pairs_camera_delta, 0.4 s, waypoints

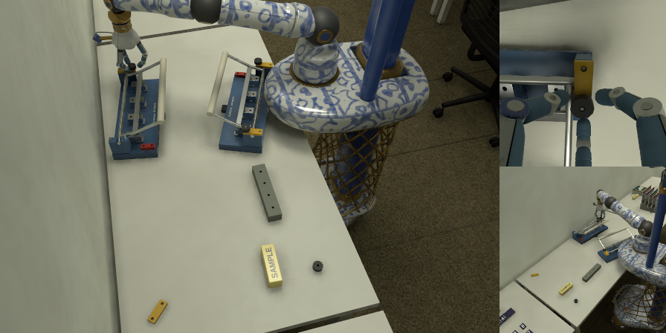R -410 -353 1621, -1 63 78, 40 -71 58, 36, tips 0 -26 146, 23 12 146, -22 14 146. Base. Camera 1158, 0 -62 -78

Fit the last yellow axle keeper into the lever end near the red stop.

position x=+1 y=-20 z=-26 grip=-1 thumb thumb_x=+0 thumb_y=+0 thumb_z=+0 index index_x=-1 index_y=+1 index_z=+1 middle middle_x=-1 middle_y=+0 middle_z=+1 | base forward=+0 left=+0 turn_left=+0.0
